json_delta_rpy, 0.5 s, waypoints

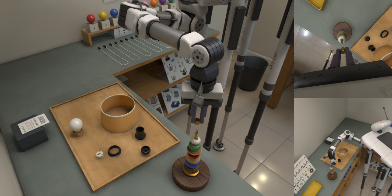R 365 521 273, 0 1 -100, 97 -23 0, 16. Base. Camera 580 1016 762, -10 -78 -61, -99 14 -3

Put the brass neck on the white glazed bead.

{"arm": {"position": {"x": 2.3, "y": 14.7, "z": -6.6}, "grip": 0.09}, "base": {"forward": -0.2, "left": 0.1, "turn_left": 0.0}}
